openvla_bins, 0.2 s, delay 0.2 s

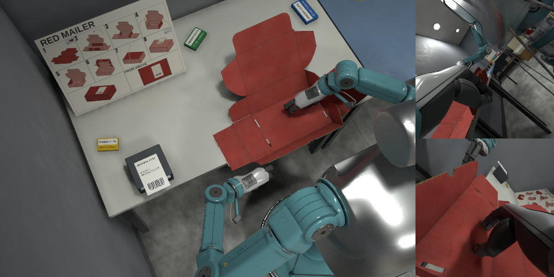R 317 -104 1446, -5 25 97, -96 26 -12, 47, tips 15 15 124, 21 77 126, 4 77 126. L 196 118 1372, 46 -11 88, -72 54 44, 0, tips 15 -40 124, 21 -50 125, 4 -49 125. Base. Camera 2122, 0 -34 -94

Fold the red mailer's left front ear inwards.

128 128 128 128 128 128 84 128 129 129 128 128 128 128 128 128 116 113 123 128 130 133 0 128 128 128 128 128 128 128 128 128 128 128 128
